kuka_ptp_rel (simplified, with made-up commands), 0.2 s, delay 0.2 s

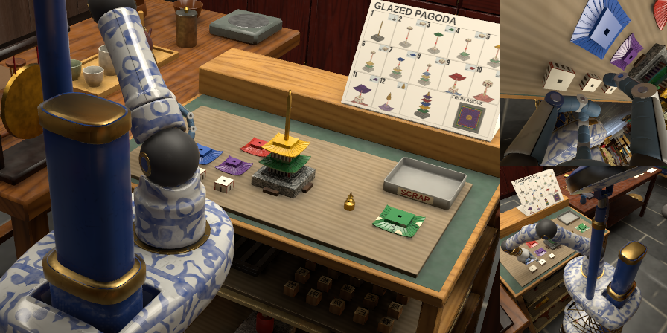R joints -64 44 -27 95 -3 64 131, 415 236 887, 0 -47 -88, 2 -88 47, 50, tips 0 16 116, 36 20 147, -36 21 147. Torso joints 523. Base. Camera -944 -722 1777, 76 42 -50, 50 -87 4

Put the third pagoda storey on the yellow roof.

PTP_REL {A1 -0.71, A2 0.69, A3 0.41, A4 -0.54, A5 0.37, A6 0.17, A7 0.95}
GRIP(49.5)
